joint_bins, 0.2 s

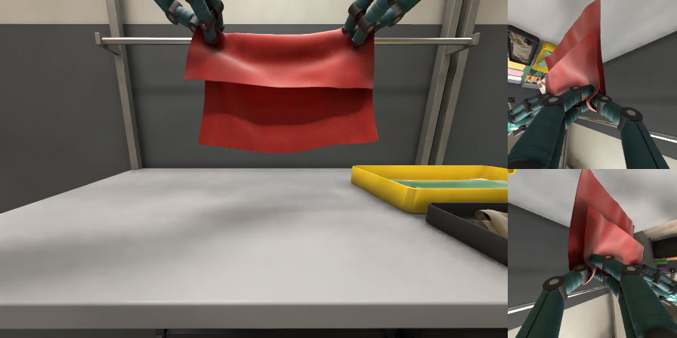R joints 92 99 -41 129 -76 45 104, 481 -148 271, 54 63 -56, -76 65 0, 0, tips 0 -3 146, 12 4 147, -12 5 147. L joints 100 79 -42 130 -95 58 124, 483 65 274, 54 -63 -56, 76 65 1, 0, tips 0 4 146, 12 -5 147, -12 -5 147. Torso joints 412. Base. Head 0 13. Camera 193 0 134, 98 0 -22, 0 -100 0

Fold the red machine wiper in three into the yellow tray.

114 149 130 124 158 119 92 0 128 128 128 128 128 128 128 128 128 138 107 120 127 112 139 145 0 128 128 128 128 128 128 128 128 128 128 128 128 128 128 128
